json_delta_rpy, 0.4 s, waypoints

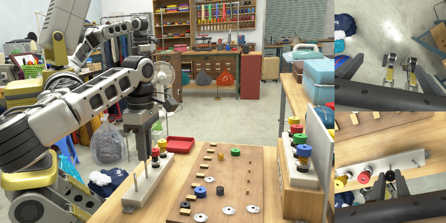R 207 -402 91, 0 0 -100, -65 -76 0, 21. L 404 199 212, 0 0 -100, 0 -100 0, 110. Base. Camera 32 -1014 377, 35 89 -27, 92 -38 -6

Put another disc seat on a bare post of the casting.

{"right": {"position": {"x": -1.0, "y": -0.3, "z": -3.0}, "rotation": {"roll": 0.0, "pitch": -0.1, "yaw": -0.1}, "grip": 0.00}, "left": {"position": {"x": 0.1, "y": -0.1, "z": 0.2}}}
